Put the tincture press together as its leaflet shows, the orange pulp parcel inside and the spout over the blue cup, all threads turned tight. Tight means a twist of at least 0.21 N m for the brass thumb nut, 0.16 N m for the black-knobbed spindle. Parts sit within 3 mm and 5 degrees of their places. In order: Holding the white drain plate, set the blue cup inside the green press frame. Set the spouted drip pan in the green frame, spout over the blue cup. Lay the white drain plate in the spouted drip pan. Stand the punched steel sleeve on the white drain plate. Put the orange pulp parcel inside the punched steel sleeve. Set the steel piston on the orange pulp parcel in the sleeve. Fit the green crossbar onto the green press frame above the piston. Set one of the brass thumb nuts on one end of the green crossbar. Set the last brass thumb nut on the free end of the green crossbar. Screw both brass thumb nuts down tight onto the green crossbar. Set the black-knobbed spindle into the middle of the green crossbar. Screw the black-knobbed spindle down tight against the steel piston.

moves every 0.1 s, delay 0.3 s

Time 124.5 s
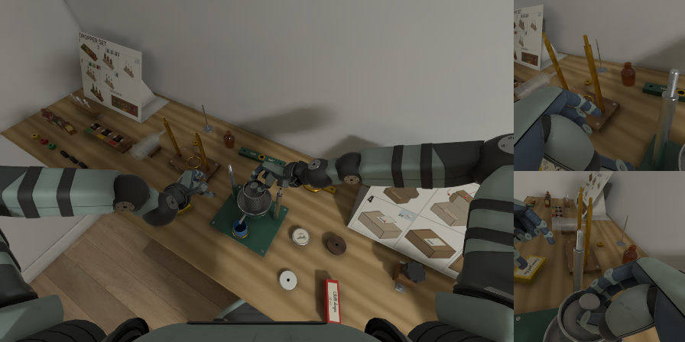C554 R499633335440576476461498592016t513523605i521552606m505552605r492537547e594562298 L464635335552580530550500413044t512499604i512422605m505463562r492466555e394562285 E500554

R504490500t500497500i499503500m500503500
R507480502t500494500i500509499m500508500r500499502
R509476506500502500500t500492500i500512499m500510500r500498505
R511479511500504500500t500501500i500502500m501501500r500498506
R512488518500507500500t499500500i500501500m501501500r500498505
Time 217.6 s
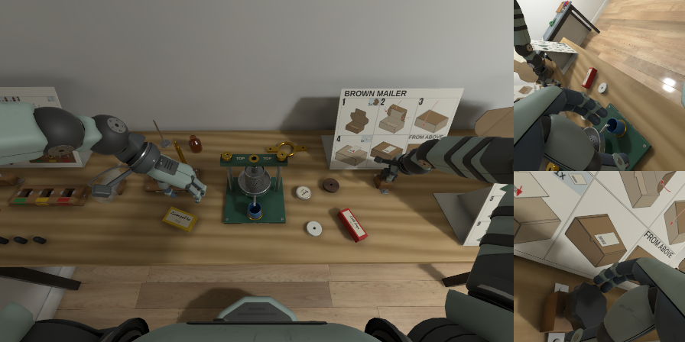C554 R618655362501600500556500583057t513504604i520575606m505574605r492534555e601556292 L458612313500600499400500509046t512490604i520432605m505431605r492466555e400525267 E500554

Rt500506500i499499500m500499499r500500499
Rt501512499i499497500m500497499r500500497
Rt501515499i499494500m500494499
Rt501513499
Rt500513499i500492500m500492499r500500498
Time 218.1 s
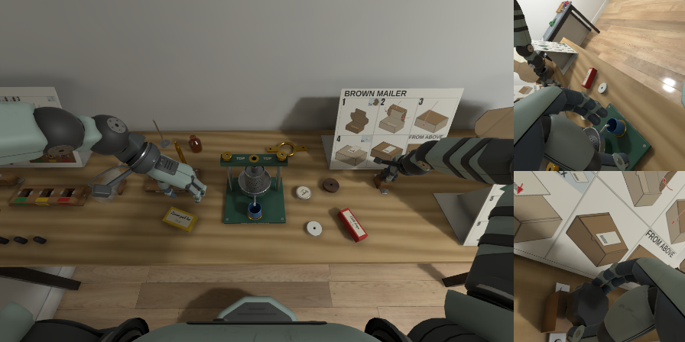C554 R619655363501600500556499583049t513508605i520570605m505570605r492534555e601556292 L458612313500600499400500509046t512490604i520432605m505431605r492466555e400525268 E500554

R499494499i500492499r500500498
R499486499r500500498
R500479499e503490494
R500475499t501514499r500500498
R499475499
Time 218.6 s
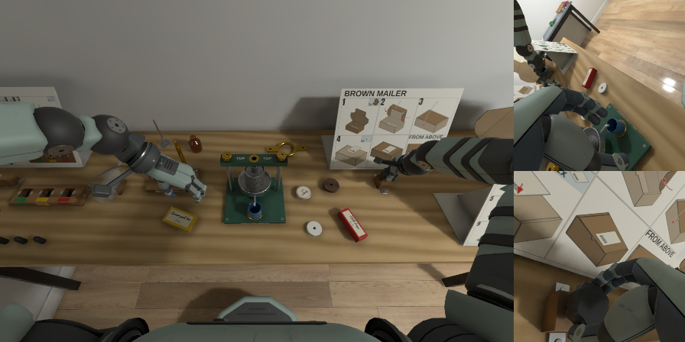C554 R618655362500600500556499583047t513509605i520569606m505569605r492534552e601556292 L458612313500600499400500509046t512490604i520432605m505431605r492466555e400525267 E500554

R498476499500499500500
R490477500500496500500i499494500r500501498
R479477503500492500500
R467475505500488500500
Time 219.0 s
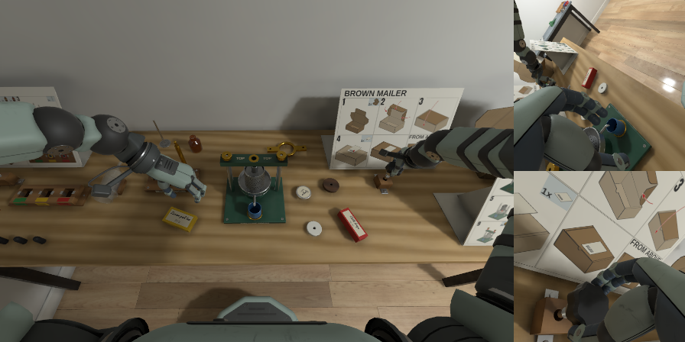C554 R618645363501600501556499583047t513508605i521569605m505569605r492534549e602550289 L458612313500600499400500509046t512490604i520432605m505431605r492466555e400525267 E500554

R458472506500484500500
R453470507500482500500r500501499
R452470506500482500500
R452471505500482500500
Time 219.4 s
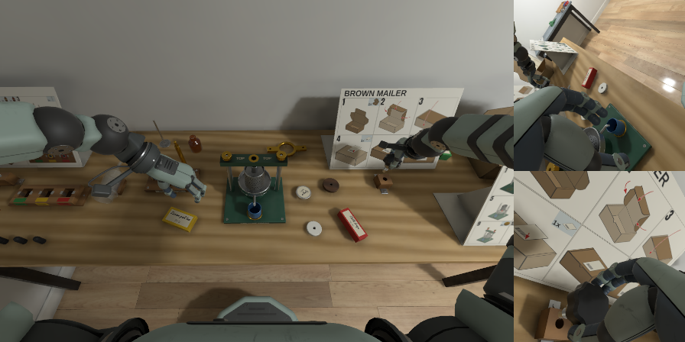C554 R610635364500600500546499589047t513509605i520569606m505569606r492535548e601543286 L458612313500600499400500509046t512490604i520432605m505431605r492466555e400525267 E500554

R451472504500482500500e488486500
R451474502500482500500
R450475500500482500500
R449476498500482500500
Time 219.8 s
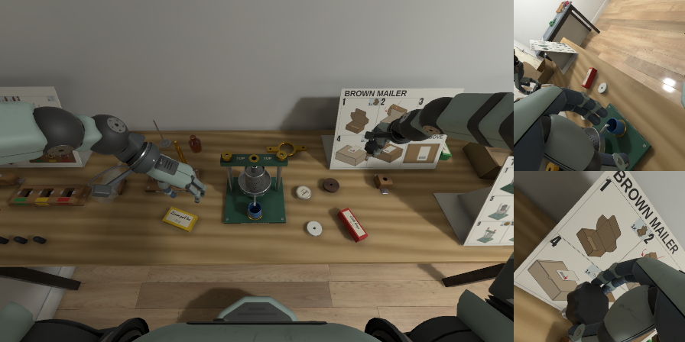C554 R590623367501600501520499598047t513509605i520569606m505569606r492536547e596534285 L458612313500600499400500509046t512490604i520432605m505431605r492466555e400525267 E500554

R448477496500482501500
R449479494500482501500
R449480493500482500500
R449480492500482500500
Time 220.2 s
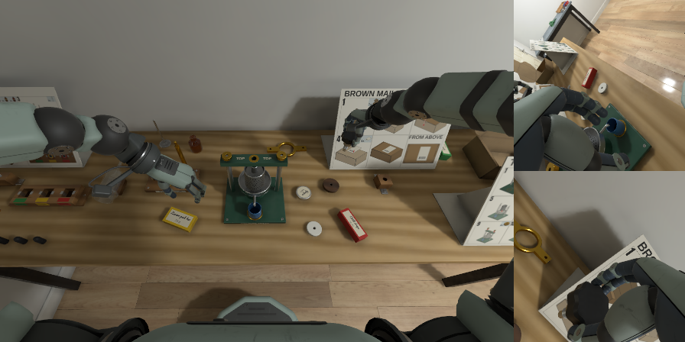C554 R568613367501600501493499600047t513509605i520569606m505569606r492536547e589528284 L458612313500600499400500509046t512490604i520432605m505431605r492466555e400525268 E500554

R449480492500482500500
R449481492500482500500
R448483492500482500500
R448489490499482501500
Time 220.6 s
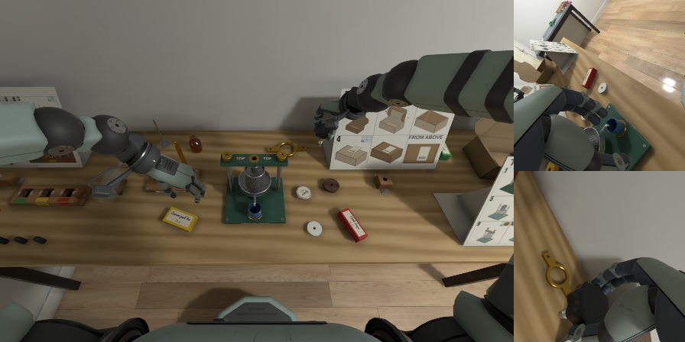C554 R545604365501600501466500594047t513509605i520569606m505569606r492536547e582523284 L458612313500600499400500509046t512490604i520432605m505431605r492466555e400525268 E500554

R448497486499481501500e481504511
R451505484500481500500e482507512
R455512483501483500500
R463513484500486501500
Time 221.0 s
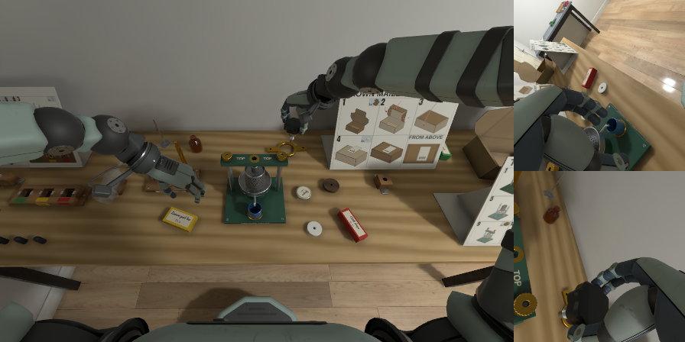C554 R522598361501600500442500581047t513509605i520569606m505569606r492536547e573520286 L458612313500600499400500509046t512490604i520432605m505431605r492466555e401525268 E500554

R474510488500490501500
R485505493500494501500
R495502496
hold
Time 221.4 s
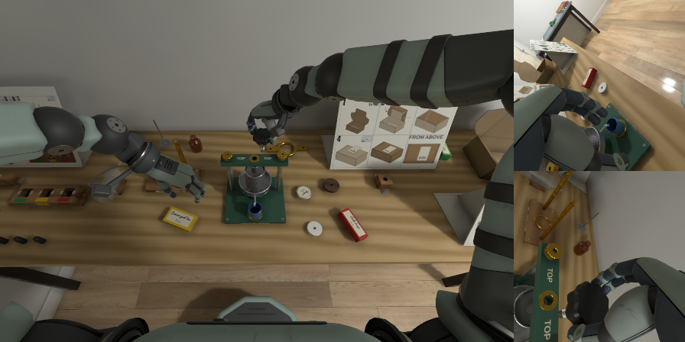C554 R503602354501600500423501564047t513509605i520569606m505569606r492536547e565523291 L458612313500600499400500509046t512490604i520432605m505431605r492466555e401525267 E500554

hold
hold
hold
R502499499
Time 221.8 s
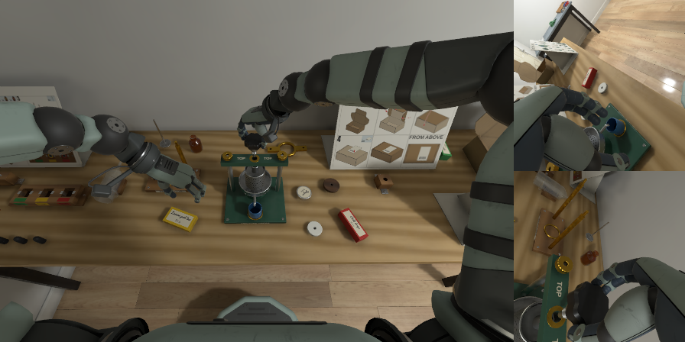C554 R498604353500600500419500559047t513509605i520569606m505569606r492536547e563524292 L458612313500600499400500509046t512490604i520432605m505431605r492466555e401525267 E500554

R503499499
hold
hold
R501499499
hold
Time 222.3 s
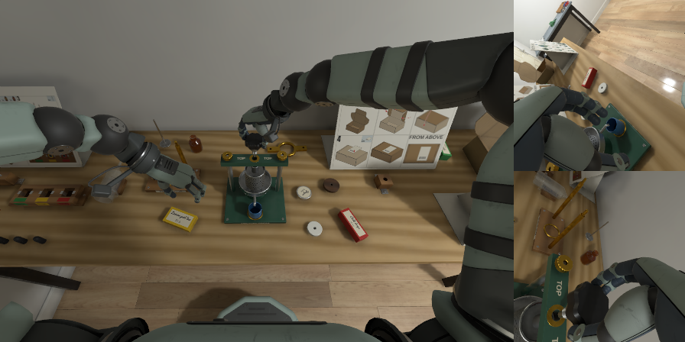C554 R499604353500600500420500559047t513509605i520569606m505569606r492536547e563524292 L458612313500600499400500509046t512490604i520432605m505431605r492466555e401525267 E500554

R500503499
R500506499
R500507499
R501506499
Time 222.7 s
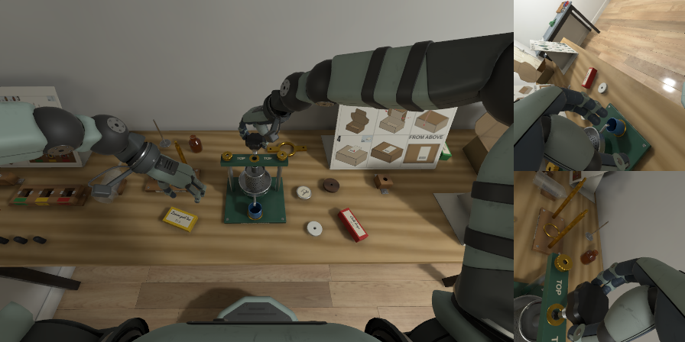C554 R499604353500600500420500559047t513509605i520569606m505569606r492536547e563524292 L458612313500600499400500509046t512490604i520432605m505431605r492466555e401525267 E500554

R501505498
R501505498
R501506499
R501508499
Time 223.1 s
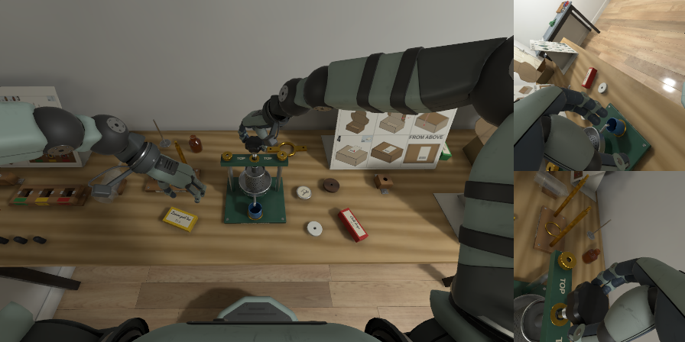C554 R499607353500600500420500559047t513509605i520569606m505569606r492536547e563525293 L458612313500600499400500509046t512490604i520432605m505431605r492466555e401525267 E500554

R501506499
hold
hold
R502499499501517500500t501519497i498491499m501491498r500500501
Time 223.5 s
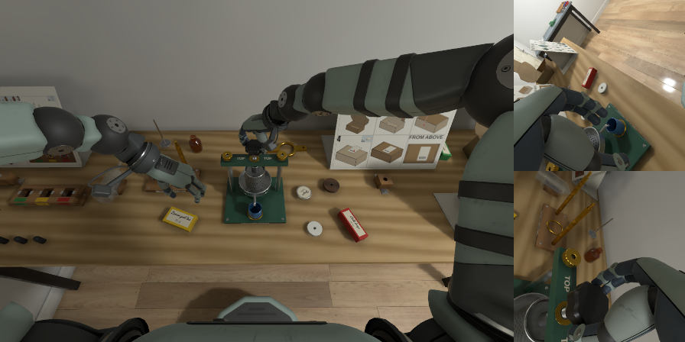C554 R498610353500600500420500559047t513508605i520569606m505569605r492536547e563527295 L458612313500600499400500509046t512490604i520432605m505431605r492466555e401525267 E500554

R502499499501535500500t502533492i498483497m500484496
R502499499500541499500t504546483i497476495m499478493
R501499499500542500500t504544484m499478493
R501499499501542500500t503542485
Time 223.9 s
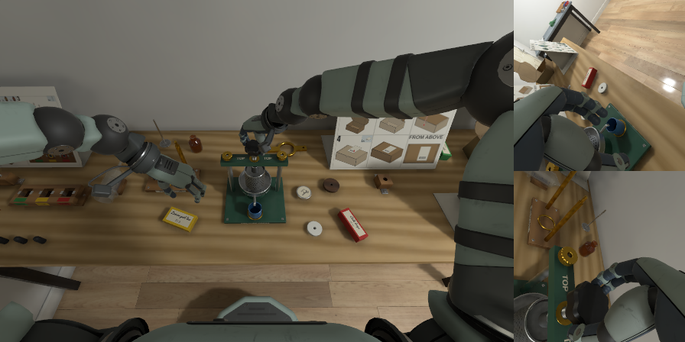C554 R498610353500600501431499572047t513509605i520569605m506569605r492536547e561526294 L458612313500600499400500509046t512490604i520432605m505431605r492466555e400525267 E500554

R502499500500542500500t502537489i498480496m501481495r500500499
R502499500500542500500t501529493i498484497m501485496
R502499499501539500500t500519497i499490499m501490498
R502499499501525500500t500507500i499497500m500497500
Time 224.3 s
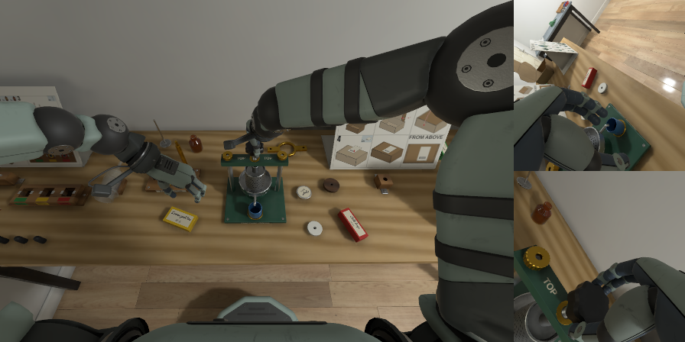C554 R499610353500600501486500599045t513510605i520569605m504568605r492536548e548522291 L459612313500600499400500509046t512490604i520432605m505431605r492466555e401525268 E500554

R502499499500510500500t501501500i500501500m499500500r500500501
Rt502501500m499501500
R502499499500496500500t501501500i500501500
R501499499500477500500t501501500i500501500m500501500e524495504
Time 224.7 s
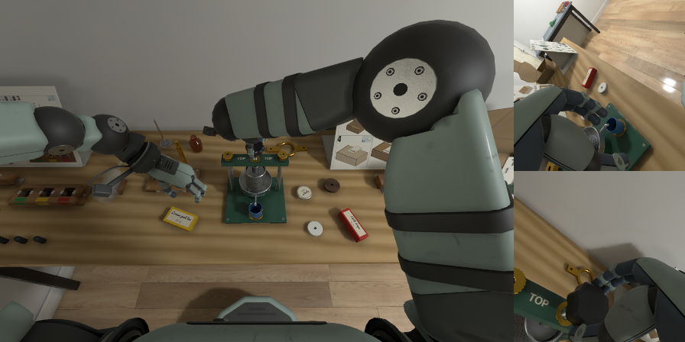C554 R499611353500600501532499595048t512508605i520569605m505568606r492536547e534525290 L459612313500600499400500509046t512490604i520432605m505431605r492466555e402525268 E500554

R501500499500457500500t500499500i500504500m500503500
R502500499500447501500t500495499i500507500m500507499r500499502
R502499499500445501500t499492499i500509500m500509499r500499504
R501499498500445501500t499492500i500510500m501510500r500499504
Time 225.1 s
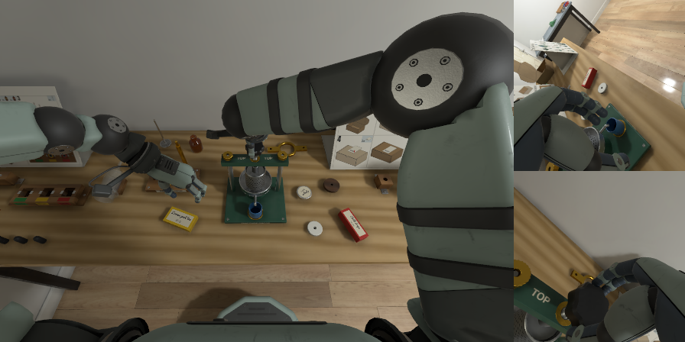C554 R499610353501600500510500600051t514506605i520570605m504570606r492536548e537524290 L459612313500600499400500509046t512490604i520432605m505431605r492466555e402525268 E500554

R500500498500444500500t499500500i500501500m501501500r500499505
R499499499500444500500i500497500m501497500r500499504
R500499499500445501500t500505500i500495500m500495500r500499503
R501500498500445501500i500497500
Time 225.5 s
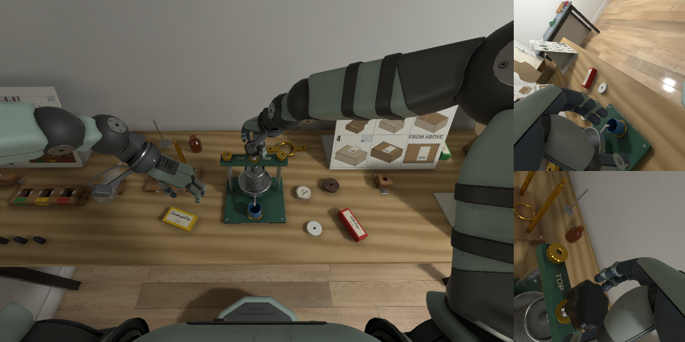C554 R498610353501600501434500575069t513499604i520581606m505580605r492535551e557524293 L458612313500600499400500509046t512490604i520432605m505431605r492466555e400525268 E500554

R501500498500445500500i500498500
R501499498500444500500
R501500498500448500500t500502500m500498500
R501500498500468500500t500506500i500497500m500495500
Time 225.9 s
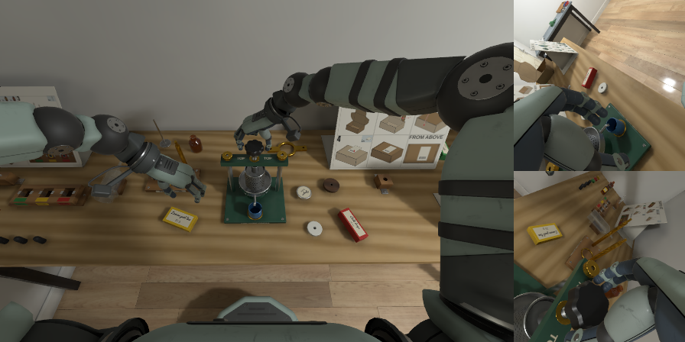C554 R498610353500600501400500502060t513503604i520576606m505575605r492534555e562533299 L458612313500600499400500509046t512490604i520432605m505431605r492466555e401525267 E500554

R501499497499488500500i500493500
Rt500505500i500495500m500495500
R502499497500504500500t500500501i500496500m500495500
R502499498500523500500t500501500i500501500m500499500
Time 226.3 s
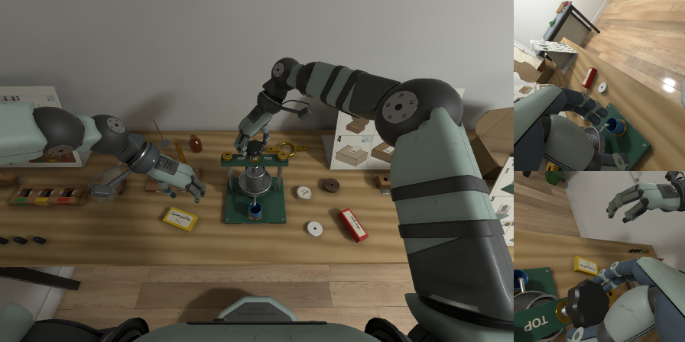C554 R499611353500600501417501445054t513506604i520574606m505572605r492534555e553546305 L459612312500600499400500509046t512490604i520432605m505431605r492466555e401525267 E500554

R501499499500544500500t502519498i499492499m500492498r500500499
R502499499501553500500t503537491i498484498m500485496r500500498e527468482
R502499498501555500500t506547483i498477495m499478493
R501499498500555500500t506545483r500500498
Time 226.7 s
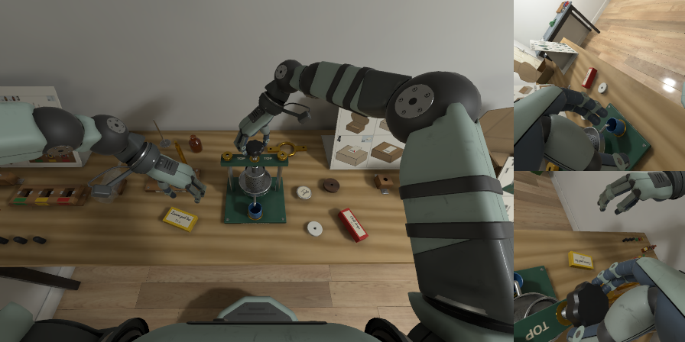C554 R499611353500600501406500465050t512507605i520571606m505570605r492534555e555543305 L459612312500600499400500509046t512490604i520432605m505431605r492466555e401525267 E500554

R500499499500555500500i498476495m500477493r500500498
R500499499500555500500t505539487i498479496m500480494r500500498
R500499499500555500500t504531491i499483497m500484496r500500498
R500499499500555500500t503523495i499487499m500488498r500500498
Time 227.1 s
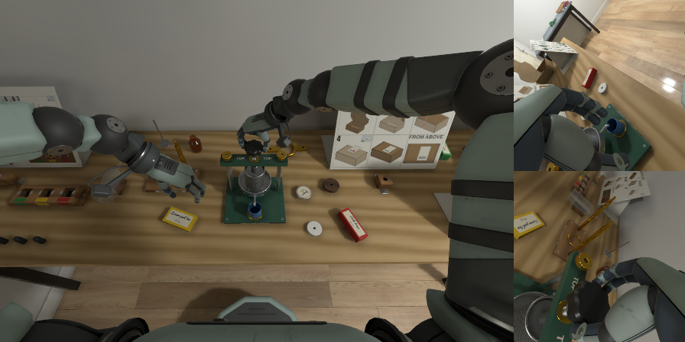C554 R499611353500600501411500545045t511511605i520569605m504569605r492534553e563530297 L458611313500600499400500509046t512490604i520432605m505431605r492466555e400525267 E500554

R500499499501555499500t503516498i499491500m500491499r500500498
R500499500501555499500t503513498i499494499m500493499r500500498
R500499500501551500500t502509499i499496499m500496499
R500499499500533500500t500504500i500499500m500499500r500500501
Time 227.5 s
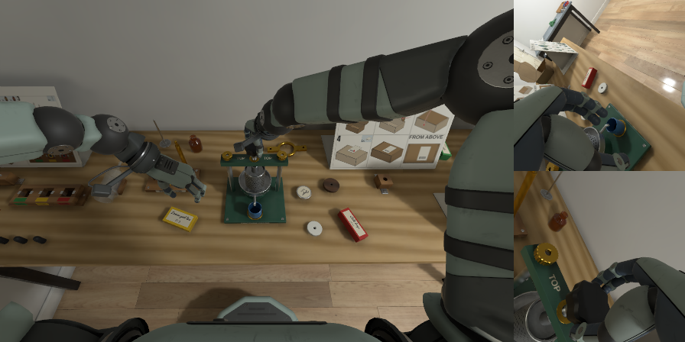C554 R499611353500600500472500596046t512510605i521569605m505569605r492534550e553523292 L458612313500600499400500509046t512490604i520432605m505431605r492466555e401525268 E500554

Rt500501500i500501500m500501500
R501499500500503501500m500501500
R501499499500497501500t501501500i500501500m500501500e504502504
R501499499500477500500t501501500i500502500m500502500
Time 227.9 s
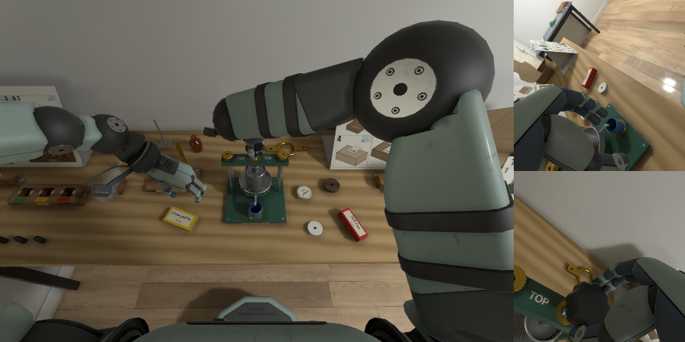C554 R499611353501600500531499595049t511508604i520570605m505569605r492534549e534526290 L459612313500600499400500509046t512490604i520432605m505431605r492466555e401525268 E500554

R501500499500457500500t501499500i500504500m500503500
R502500499499447500500t501495500i500507500m500506500r500500502
R502499499499445500500t501491499i500509500m500509500r500500503
R501499499500444501500t501491500i500509500m500510500r500500504
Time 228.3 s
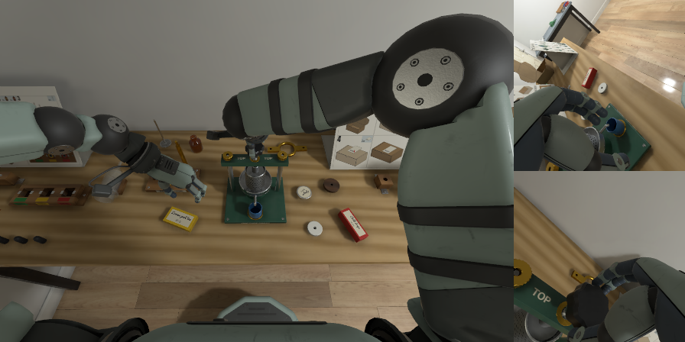C554 R499611353500600501509499600051t512506604i520571605m505571605r492534550e538525291 L459612313500600499400500509046t512490604i520432605m505431605r492466555e401525268 E500554

R500500498500444501500t501500500i500501500m500502500
R500500498500444501500t500504501i500497500m500497500r500500502
R500499499500445501500i500495500m500495500
R501499499500445501500t499503500i500496500r500500501
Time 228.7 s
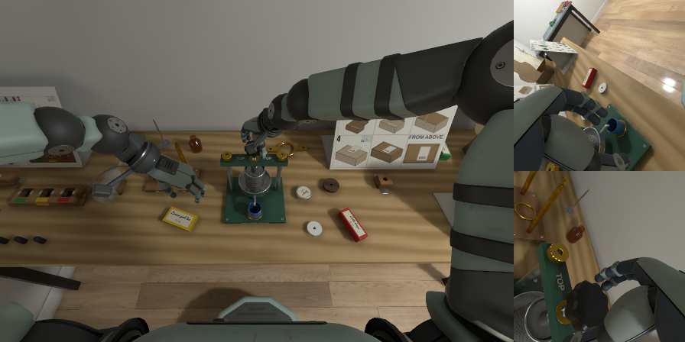C554 R498611353501600501434500575070t513498604i520581605m505580605r492534554e557524293 L458612313500600499400500509046t512490604i520432605m505431605r492466555e400525268 E500554

R501500498500445500500
R501500498500445500500
R501500498500449500500i500499500m500498500
R501499498500468500500t500503500i500496500m500495500
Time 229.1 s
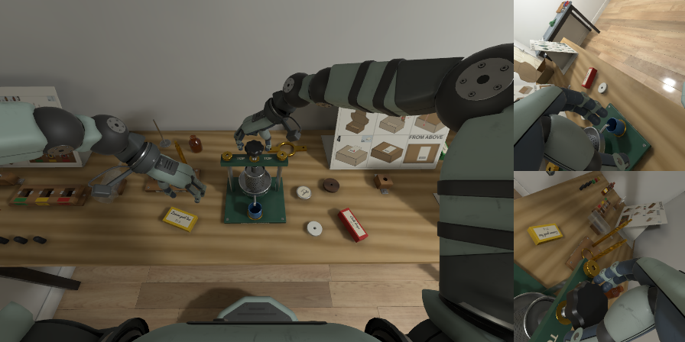C554 R498611353500600501400500502060t513503605i520576605m505576605r492534555e562533299 L458612313500600499400500509046t512490604i520432605m505431605r492466555e401525267 E500554

R501499497500489500500t500505500i500495500
Ri500495500m500495500
R502499497500500500500t500504500i500495500m500495500
Rt501500500i500499500m500499500
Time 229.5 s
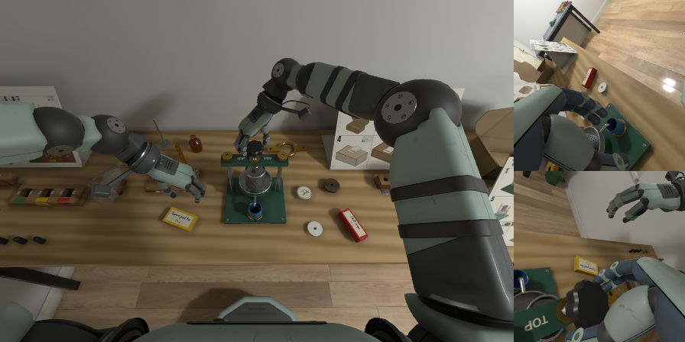C554 R499611353500600501417500445055t512505605i520573605m505573606r492534555e553546306 L459612312500600499400500509046t512490604i520432605m505431605r492466555e401525267 E500554

Rt501517498i499492499m500492498r500500499
R502499499500504500500t503535492i498483498m500484496r500500497
R502499499500523500500t504546484i498477495m500478493
R501499499500544500500i498477495
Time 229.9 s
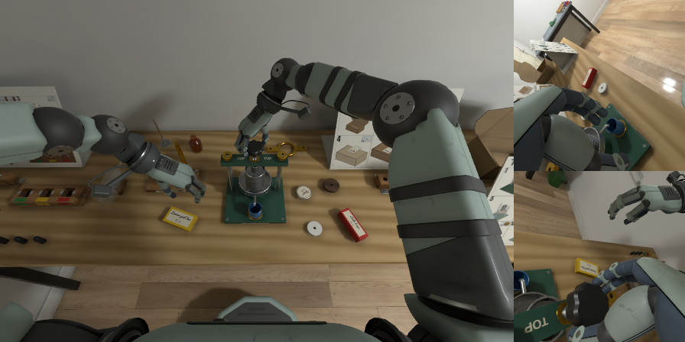C554 R498611353500600501417500444050t512507605i520570605m505570606r492534555e552547306 L458612313500600499400500509046t512490604i520432605m505431605r492466555e401525267 E500554

R501499498500553500500i498475495m499477493r500500498e527469483
R501499498500555500500t504539487i498478496m499480494r500500498
R501499499501555500500t505532492i498482498m499483496r500500498
R501499499501555500500t505524495i498487498m500487497r500500498
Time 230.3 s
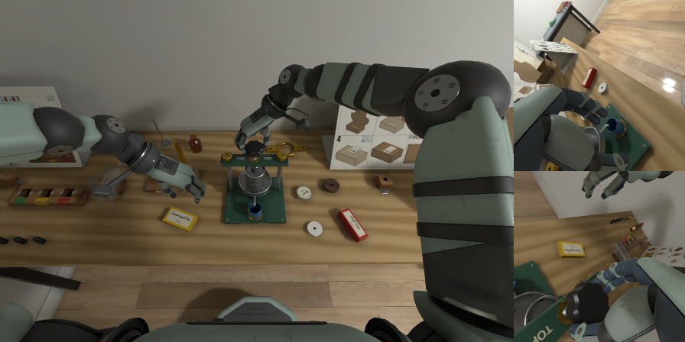C554 R498611353500600501401500485045t512510605i520569605m506568605r492534553e557539303 L458612312500600499400500509046t512490604i520432605m505431605r492466555e401525267 E500554

R501499499500555500500t504516498i498490499m500491499r500500498
R501500499500554500500t503512499i499492499m500493499r500500498
R501500499500555499500t502509499i499493499m500494499r500501498
R501500499500555499500t501508499i499494499m500495499
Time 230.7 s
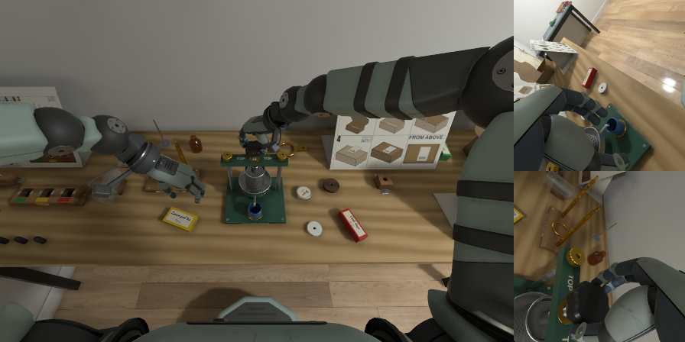C554 R499611353500600501422500563046t512510605i520569605m505569605r492534550e563528295 L458612313500600499400500509046t512490604i520432605m505431605r492466555e401525267 E500554

R501499499501555500500t500514498i499491499m500492498
R501499499501551500500m500493499r500501500
R501499499501533500500t500505500i500497500m500498500r500500501
Rt501500500i500501500m500501500r500499500
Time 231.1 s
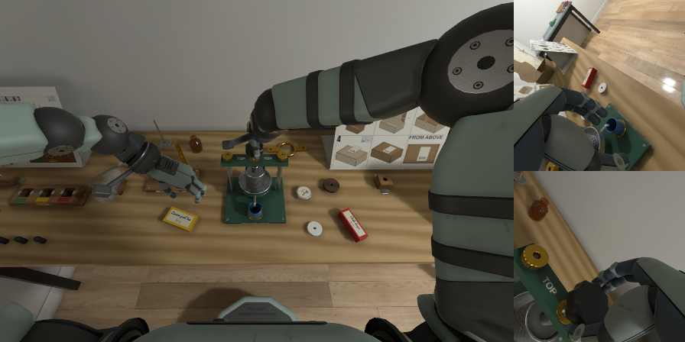C554 R499612353501600500493500600048t513508604i520569605m505568605r492535548e547523291 L459612313500600499400500509046t512490604i520432605m505431605r492466555e401525268 E500554

R502499499500503500500t502500500i500502500m500501500r500499500
R502499499500497500500t502500500i500502500m500501500
R501499499500477500500t501500500i500502500m500502500e524496504
R500499500499456500500t501497500i500503500m500504500
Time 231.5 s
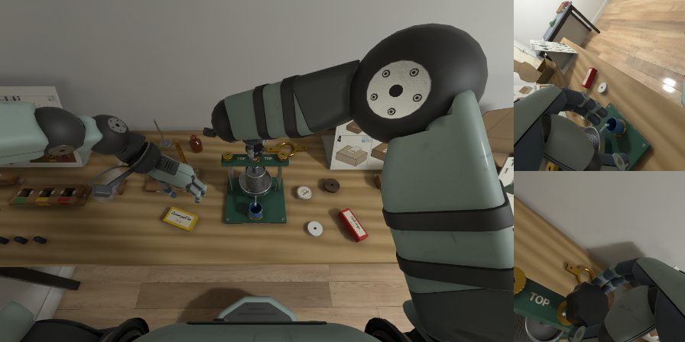C554 R499612353500600501532499595050t512507604i520570605m505569605r492534548e533526290 L459612313500600499400500509046t512490604i520432605m505431605r492466555e401525268 E500554

R502500499499447501500t500493500i500506500m500507500r500500502
R503500499500445501500t500491500i500508500m500509500r500499504
R501499498500445501500t499494500r500499505
R500499498500445501500t499502500i499499500m500499500r500500505
